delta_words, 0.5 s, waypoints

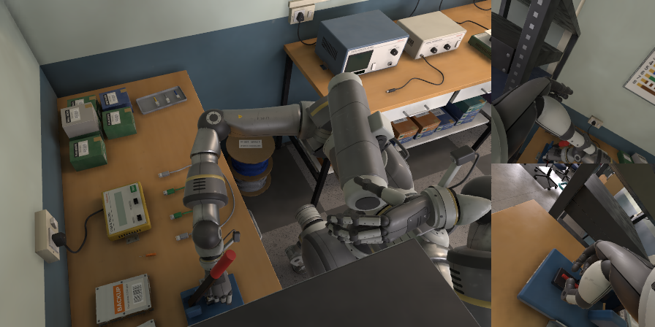R -52 960 290, -3 100 -1, 33 0 -94, 6, tips 14 25 90, 15 51 92, 5 37 62, -8 34 56, -18 33 50. L 164 458 281, -79 30 54, 58 7 81, 81, tips 13 10 103, 18 -89 104, 3 -89 105, -11 -90 102, -24 -88 86. Camera 1004, 1 79 61, 100 -1 0

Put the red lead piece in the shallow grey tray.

R left 6 down 14 near 3 tipaway 0 close 1t500502500i500501500m501500501r500500500l500500499 L right 0 tipaway 0
